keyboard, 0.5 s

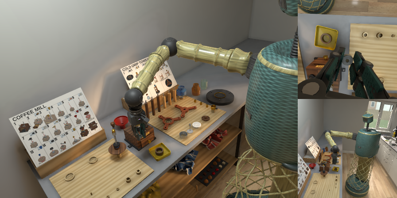R -133 765 896, 0 100 0, -89 0 -46, 23. Base. Camera 968, -6 52 85, 99 11 0

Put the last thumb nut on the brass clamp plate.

> a35 r1 w121 q41 x4
